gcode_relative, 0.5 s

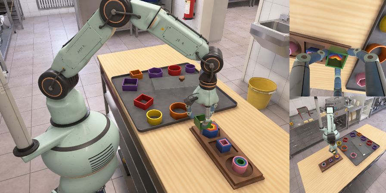R -486 -329 106, 1 1 -100, 74 -68 0, 55, tips 0 -35 146, 32 18 146, -30 18 146. Base. Camera -838 340 705, 58 -59 -56, -72 -70 -1

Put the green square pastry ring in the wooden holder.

G91 G1 X-90.8 Y-0.1 Z-13.4 A0.1 B-0.1 C0.5 S40.4
